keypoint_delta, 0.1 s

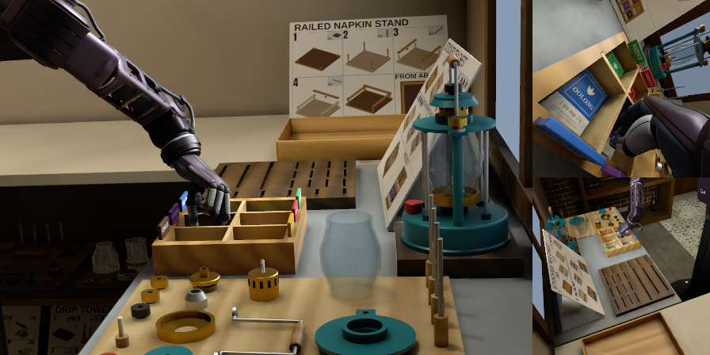R -123 409 1331, -21 91 -35, 96 12 -26, 8, tips 12 29 104, 20 49 105, 5 50 105, -8 34 55, -18 33 50. Base. Camera 1263, -1 24 97, 100 6 0

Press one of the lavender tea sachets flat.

R500503501499499499499500498t500500500i500500500m500500500r500500500l500500500 B500500500
